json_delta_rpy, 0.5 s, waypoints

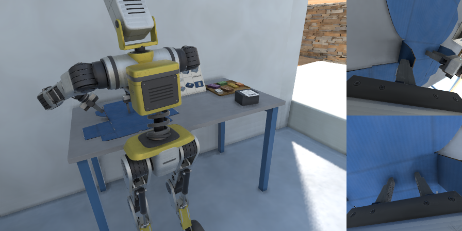R 540 -61 15, 0 0 -100, -2 -100 0, 50. L 544 143 67, -1 -58 -81, -2 -81 59, 0. Base. Camera -783 275 575, 82 -39 -42, -46 -88 -8

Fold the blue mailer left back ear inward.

{"right": {"position": {"x": -0.5, "y": -1.2, "z": -8.4}, "rotation": {"roll": 0.7, "pitch": 0.3, "yaw": -0.1}}, "left": {"position": {"x": 0.3, "y": -57.4, "z": -20.1}, "rotation": {"roll": 17.0, "pitch": -0.4, "yaw": -0.1}}, "base": {"forward": 0.0, "left": 0.1, "turn_left": 0.0}}
